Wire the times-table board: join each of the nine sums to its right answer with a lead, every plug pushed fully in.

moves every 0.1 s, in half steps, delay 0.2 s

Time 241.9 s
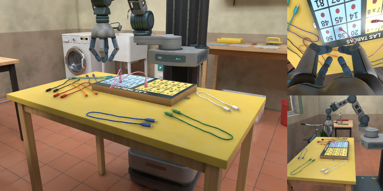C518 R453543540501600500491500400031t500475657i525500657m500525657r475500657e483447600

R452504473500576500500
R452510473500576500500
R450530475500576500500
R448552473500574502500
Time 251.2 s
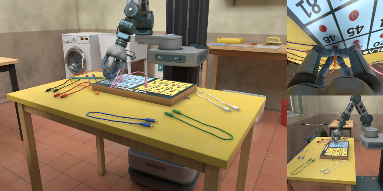C518 R456569556464590475486469406010t500488653i513500654m500517656r482500656e493447605

R504502504507500491500t499501500i500503500m495483490r519503489
R506500504513500481500t499500500i500503500m495483490r519503489
R506498506518500473500t499500500i500503500m495483490r519503489
R508498505522500466500t500504498i490500495m500486493r515500493
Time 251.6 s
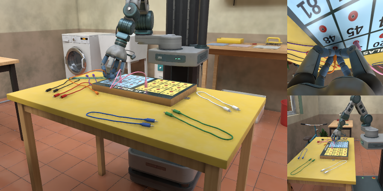C518 R457569556467592478485472405010t500488654i513500654m500517656r482500656e492447605

R508498505524500464500i490500494
R504500504522498466500
R502502502516498475500i494500496
R502504502513500483500t500503499i493500496m500486493r515500493
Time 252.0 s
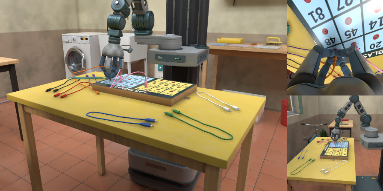C518 R458568557489599492480490402007t500489653i510500653m500515655r483500655e486447605

R502504502507500489500
R502506502
hold
Rt500503498i493500496
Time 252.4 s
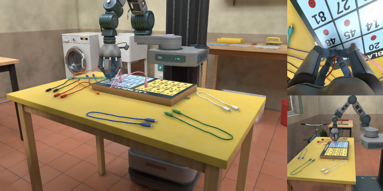C518 R458568557499600499480499402007t500489653i509500652m500515655r483500656e482450601

hold
hold
R504504502t500510494i483500489m500476486r525500485
R506504502t500519488i472500479m500466475r536500474
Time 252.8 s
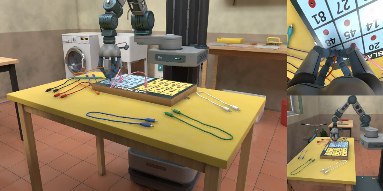C518 R458568557499600499480499402007t500489653i509500653m500515655r483500656e481450601

R506506502t500518488i472500478m500465474r537500473
R504510502
R504514502
R504520504
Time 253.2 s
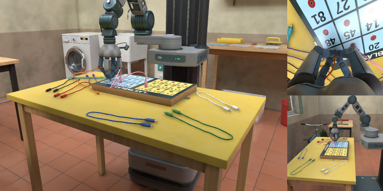C518 R458568557499600499480499402004t500491653i508500652m500514655r484500655e481450601

R504522504
R504528504
R504534504
R504538504
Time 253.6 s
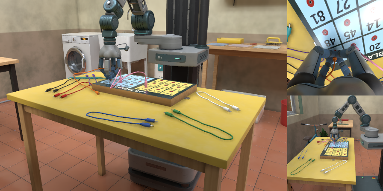C518 R458569557499600498480498402004t500491652i508500652m500514654r484500655e481450601

R504538504
R502538504
hold
R500528502
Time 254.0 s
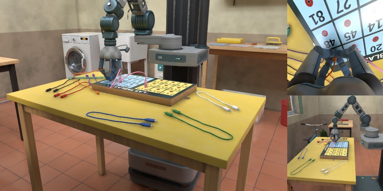C518 R459571557498600499480498402003t500491652i507500651m500513654r484500655e481451600

R500520502
R500512502
R500506502
R500502502
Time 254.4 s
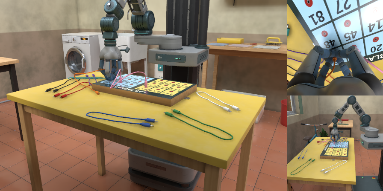C518 R459571557499600499480499402004t500491652i508500652m500514654r484500655e481451600

hold
hold
R500500502
R502498502r537500472
R500496502
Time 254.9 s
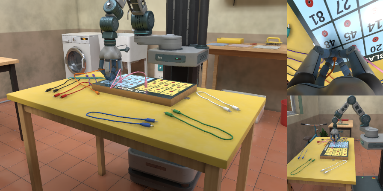C518 R459571557499600499480499402004t500491652i508500652m500514654r484500656e481451600

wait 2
R500498500t500515490i476500481m500469477r534500475
R500500500t500503498i491500494m500484490r519500489
Rt500489503i510500503m500504500r499500499
R500500500t500484505i517500506m500511503r491500502
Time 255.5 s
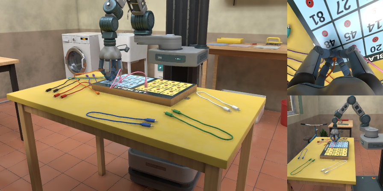C518 R459571557500600500480499402004t500491652i508500652m500514655r484500656e481451600

Rt500483505i520500506m500513503r490500502
Rt500491503i513500504m500511503r490500502
R500496500t500498501i505500501m500504501r496500501
R500492500r499500500
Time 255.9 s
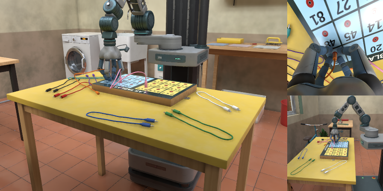C518 R459571557500600500480500402030t500475657i524500657m500524657r476500657e481451600

R500482500i499500500m500499500r502500500
R500476500m500499500
R500476500
R500474500
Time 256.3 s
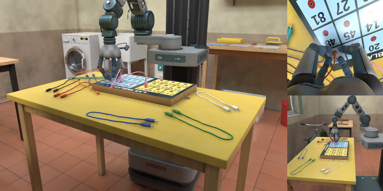C518 R459567557500600500480499402033t500474658i526500658m500526658r474500658e482449601

R500454500
R500430498500502500500
R494416494500512500500
R487418491500524500500
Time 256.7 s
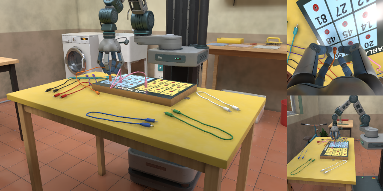C518 R459560557500600499480499402032t500474658i525500658m500526658r475500658e483447604

R477440484502544500500
R468464474502560500500
R462486469500570498500e478514473
R460498467500574500500e476520472
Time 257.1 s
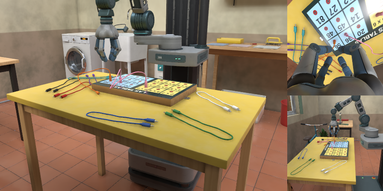C518 R455544555499600500458499409032t500474658i525500658m500526658r475500658e486443610

R456500471500576500500e476518468
R456500469500574500500e476516466
R456502467500574500500
R454500469498574502500
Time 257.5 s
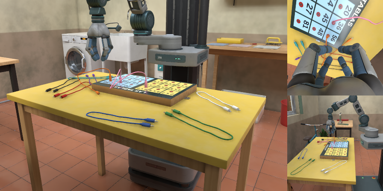C518 R447543548500600500417500444032t500474658i525500658m500526658r475500658e481446604

R454500469498574502500
R454500469500574500500
R452500471500576500500
R450500471498576502500
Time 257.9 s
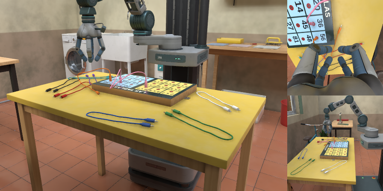C518 R437543541500600500400500496032t500474658i525500658m500526658r475500658e476449596

R452500473498574502500
R450500473500574500500
R450504475500574500500
R450512475500574500500e472534472
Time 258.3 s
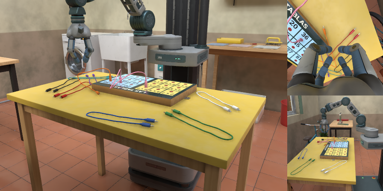C518 R426543535500600500413500549032t500474658i525500658m500526658r475500658e471453589

R450532477500574502500e468546470
R448554479500574502500e468550466
R450572479498574502500
R455578481498570502500
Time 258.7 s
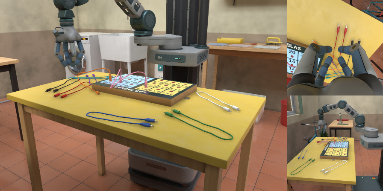C518 R416548530500600500451500587032t500474658i525500658m500526658r475500658e464461581

R465578486498554500500
R475568490500536500500
R488546495500520502500
R496522496
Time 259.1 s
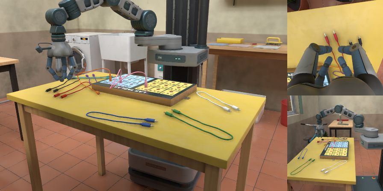C518 R407564527501600500495500600032t500474658i525500658m500526658r475500658e457474574

R500508500
R500504500
R500502500
hold
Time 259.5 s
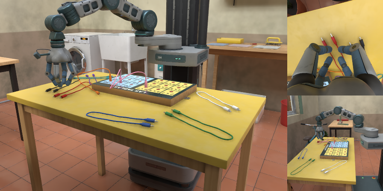C518 R406569526500600500500500600032t500474658i525500658m500526658r475500658e456478572

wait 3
R496504496
R487508489500502500500
R476512476500506500500
R470518468500508500500
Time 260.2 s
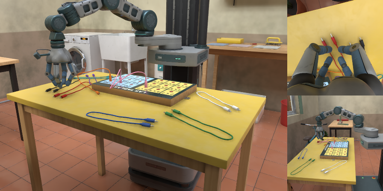C518 R406569526500600500500500600032t500474658i525500658m500526658r475500658e456478571

R474526474500508500500
R483530485
R492526495
R498520496
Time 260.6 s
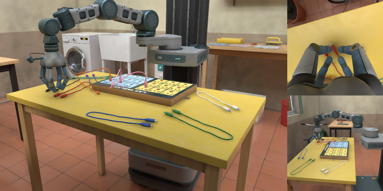C518 R400573521500600500505500600032t500474658i525500658m500526658r475500658e454491566

R500514498
R500512500
R500510500
R498510500t500506500i495500500m500495500r506500500
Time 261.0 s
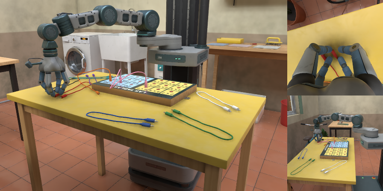C518 R399578520500600500506500600032t500474658i525500658m500526658r475500658e453496565

hold
R500500500t500506500i495500500m500495500r506500500
Rt500506500i494500500r506500500
Rt500503498i497500498m500496498r505500498
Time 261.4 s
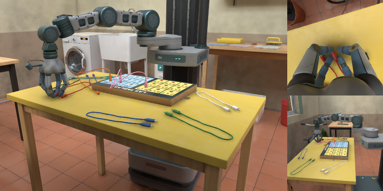C518 R399579520500600500506500600026t500478658i522500658m500523658r478500658e453497565

R500498500t500506496i491500495m500489494r511500494
R500496500t500509495i486500492m500482491r516500491
R500492500t500510495i486500492m500482491r517500490
R500488500t500508496i489500494r516500491
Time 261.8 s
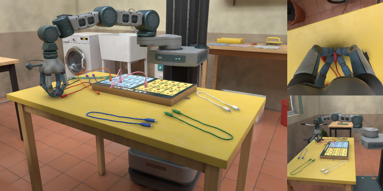C518 R399579520500600500506500600019t500482657i517500656m500521657r482500657e453497565

R500482500t500503498i496500498m500486493r514500492
R500480500t500499500i500500501m500488494r511500494
R502480500m499488494r512500494
R502482500m499488494
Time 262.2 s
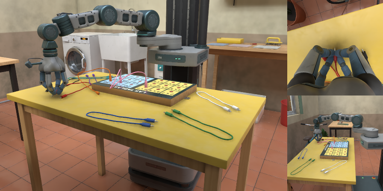C518 R399577520500600500506500600012t500488654i511500653m500519656r483500656e453495565

R500488500i499501500m499488494r512501494
Ri499501500m499488494r512501494
Ri500501500m498488494r512501494
Ri500501500m498487494r512501494
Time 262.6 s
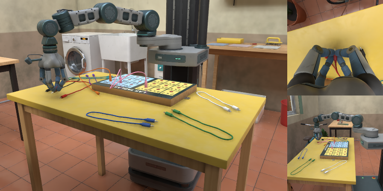C518 R399573520500600500506500600013t500487654i512500654m500519656r483500657e454493565

R500498502i500501500m498487494r512501494
R500492500t500500501i500501500m498487494r513501493
R502480500i500501500m498487493r513501493
R506456500500496500500i500501500m498487493r513501493e505470508
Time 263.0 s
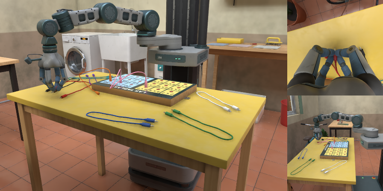C518 R399573520500600500506500600013t500487654i512500654m500519656r483500657e454493565

R514432503502490502500i500501500m498487493r513501493e513448513
R541414507504474504500i500501501m497487494r513501493
R573406511507456508500t499501499i499502500m497486493r514501492
R601404517511442509500t499501499i498502499m497485492r515502491
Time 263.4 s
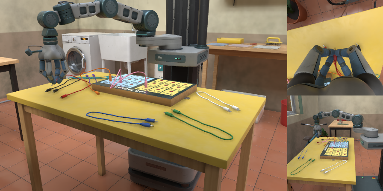C518 R401562520499600501500499600013t500487655i512500654m500519656r483500657e455487566

R618412522517432511500t499502498i497502498m497483491r517502490
R624436524519428511500t499503498i495502497m497481489r517502490
R626462524523426508500t499503499i496502498m497482490r516502491
R624484526524428506500t499502500i496502499m497482491r516502491
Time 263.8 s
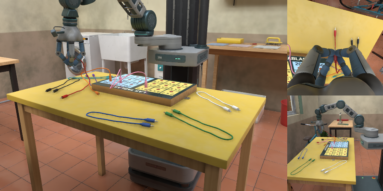C518 R426542524488599506452488587013t500487654i511500653m500519656r484500656e475457575

R624498524526428504500t499502500i497502499m496482491r517502491
R624504526528428504500t499502499i497502498m496482490r517502490
R624504528530428502500t499502499i497502498m496482490r517502490
R624506528532430502500t499502499i497502498m496482490r517502490
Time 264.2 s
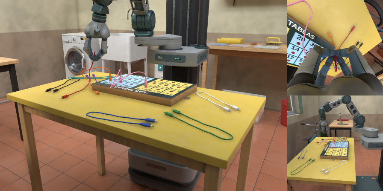C518 R448540530479597513420475554012t500488654i511500654m500519656r483500656e488449579

R620512528532432500500t499501499i497502499m496482490r517502490
R612530526532438498500t499501499i497502499m496482490r517502490
R596548524528448498500t499501499i498503499m496482490r517502490e545510477
R563566516520464499500t499501500i498503499m496482490r517502490e530524468
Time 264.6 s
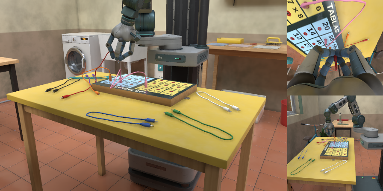C518 R476543537467592521406467496012t500488654i512500653m500519656r484500656e504444580

R533574510512482499500t499501500i498503499m496482490r517503490
R512574503t499501500i498503500m496482490r517503490
R504564500500498498500t499501499i498503499m495482489r517503490
R500542500t499501499i498503499m495481489r517503490
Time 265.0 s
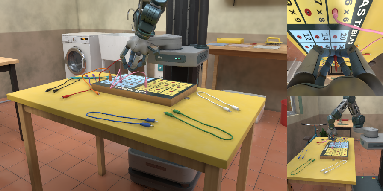C518 R485556539463590525408468477012t500487654i512500653m500519656r484500656e509448574

R500520500t499501500i499503500m495481490r517503490
R500508500t499501500i499503500m495482490r517503490
R500504500t499501500i499503500m495481490r517503490
Rt499501500i499503500m495481490r517503490
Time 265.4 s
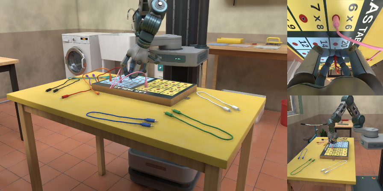C518 R485564539464590524408469477012t500487654i512500654m500519656r484500656e509452569

Rt499501500i499503500m495481490r518503490
Rt499501500i499503500m495481490r518503490
Rt499501500i499503500m495481490r518503490
Rt499501500i499503500m495481490r518503490
Rt499501499i499503499m495481489r518503489
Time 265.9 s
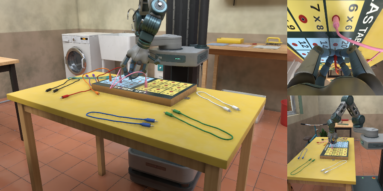C518 R485564539464590524408469477012t500487655i512500654m500519656r484500656e509452569

Rt499501499i499504500m495481490r518503490
Rt499501499i499504499m495481489r518503489
R500502500t499500500i499504500m495481490r518503490
R500508498t499500500i499504500m495481490r518504490
R500516496t499500499i500504500m495481489r518504489
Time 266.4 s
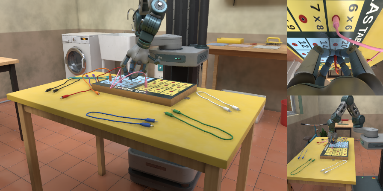C518 R485564539464590524408469477012t500487654i512500654m500519656r484500656e509452569

R498516498t499501500i500504500m495481490r518504490
R496512502t499501500i500504500m495481490r518504490
R492510505t499501500i500504500m495481489r518504489
R492508505t499501499i500504500m495481489r518504489
